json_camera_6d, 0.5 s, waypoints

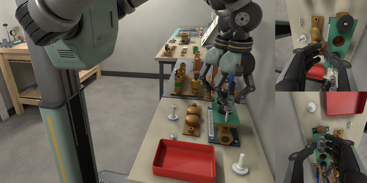R 284 19 633, 4 90 43, -96 -9 27, 23, tips 0 -20 145, 23 18 146, 0 20 147, -23 18 146. L 269 -20 765, -11 88 46, 95 23 -20, 7, tips 0 13 144, 23 -7 145, 0 -12 147, -23 -7 145. Base. Camera 468, -5 -91 -42
{"right": {"position": [0.284, 0.019, 0.633], "rotation": [-0.286, 0.424, -0.859, -0.957, -0.093, 0.273], "gripper": 0.023, "thumb": [0.000, -0.020, 0.145], "index": [0.023, 0.018, 0.146], "middle": [0.000, 0.020, 0.147], "ring": [-0.023, 0.018, 0.146]}, "left": {"position": [0.269, -0.020, 0.765], "rotation": [0.280, -0.421, 0.863, 0.953, 0.226, -0.199], "gripper": 0.007, "thumb": [0.000, 0.013, 0.144], "index": [0.023, -0.007, 0.145], "middle": [0.000, -0.012, 0.147], "ring": [-0.023, -0.007, 0.145]}, "base": [0.000, 0.000, 0.000]}

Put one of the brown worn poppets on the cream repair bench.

{"right": {"position": [0.285, 0.019, 0.633], "rotation": [-0.287, 0.422, -0.860, -0.957, -0.093, 0.273], "gripper": 0.008, "thumb": [0.000, -0.017, 0.144], "index": [0.023, 0.017, 0.146], "middle": [0.000, 0.016, 0.145], "ring": [-0.023, 0.018, 0.146]}, "left": {"position": [0.144, 0.033, 0.761], "rotation": [0.280, -0.421, 0.863, 0.953, 0.230, -0.197], "gripper": 0.000, "thumb": [0.000, 0.009, 0.142], "index": [0.023, -0.007, 0.145], "middle": [0.000, -0.005, 0.145], "ring": [-0.023, -0.007, 0.145]}, "base": [0.000, 0.000, 0.000]}
